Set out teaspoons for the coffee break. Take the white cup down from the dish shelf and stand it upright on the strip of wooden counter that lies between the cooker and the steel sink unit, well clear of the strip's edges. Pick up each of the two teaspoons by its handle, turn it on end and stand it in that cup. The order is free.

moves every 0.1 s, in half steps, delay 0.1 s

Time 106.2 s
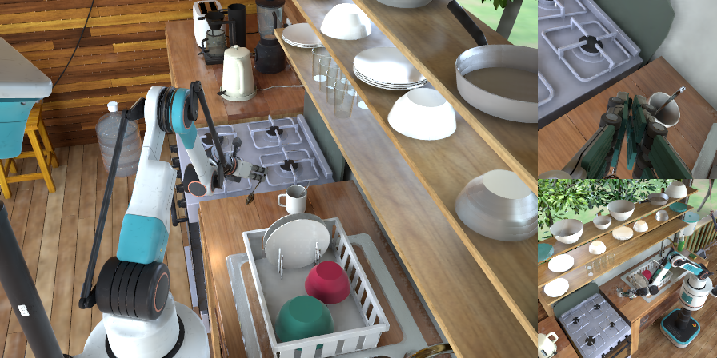C538 R505788624565557551571480432007e452666524

R561458497524522478500
R559460498524522478500
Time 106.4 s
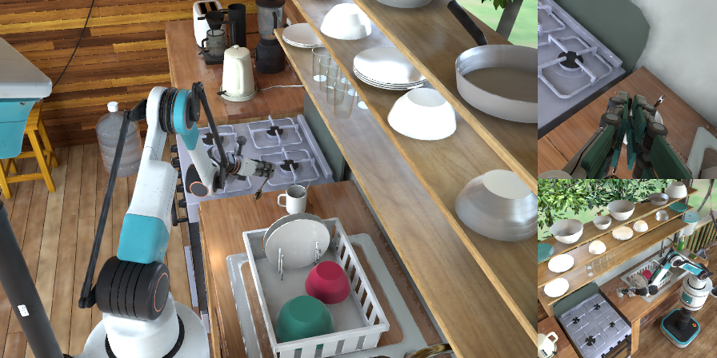C538 R512783624573547550564481425007e453668525

R558462496524522480500
R558462496524522480500
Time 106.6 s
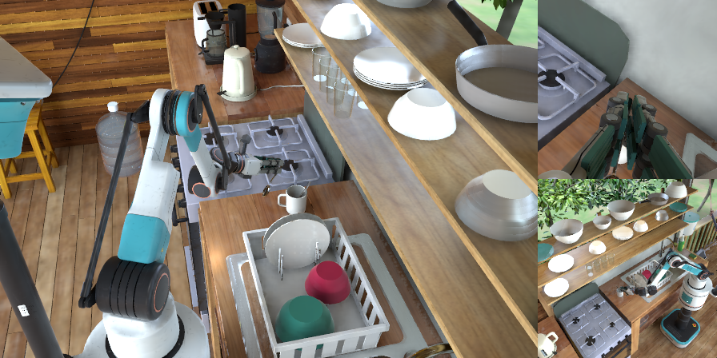C538 R518779624580537548556484419007e455670527

R556466494524520478500
R552472495524520478500
